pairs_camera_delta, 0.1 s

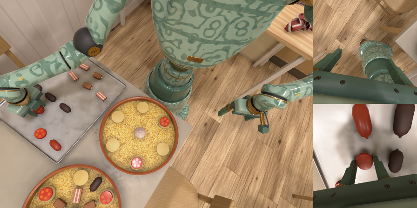R -497 22 720, -15 35 92, 40 -84 38, 40. L 324 49 714, -16 34 93, -98 -17 -11, 110. Base. Camera 1518, 15 -35 -93

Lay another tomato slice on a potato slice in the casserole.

R: position x=+1 y=-1 z=-1 rotation rx=-0.1 ry=-0.1 rz=+0.0 grip=-1 | L: position x=+0 y=+0 z=+0 | base forward=+0 left=+0 turn_left=+0.0
